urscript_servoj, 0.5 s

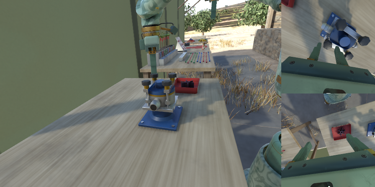R joints 134 53 -97 112 -107 128 -165, 399 -244 369, 0 0 -100, 0 100 0, 110. L joints 116 19 -124 66 -87 87 -149, 600 169 187, 0 0 -100, -33 94 0, 42. Torso joints 321. Base. Camera 401 707 309, 42 -83 -36, -91 -41 -11
servoj([2.3339, 0.9275, -1.6859, 1.9529, -1.8747, 2.2415, -2.8854]) # right
rq_move(0) # right
servoj([2.0329, 0.3258, -2.1696, 1.1464, -1.5124, 1.5226, -2.5956]) # left
rq_move(157) # left
set_torso([0.321])
set_base([0.000, 0.000, 0.0000])

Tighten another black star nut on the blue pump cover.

servoj([2.3361, 0.9272, -1.6857, 1.9520, -1.8745, 2.2435, -2.8870]) # right
servoj([2.0975, 0.3749, -2.2102, 1.2327, -1.4825, 1.5043, -1.5553]) # left
set_base([0.000, 0.000, 0.0003])
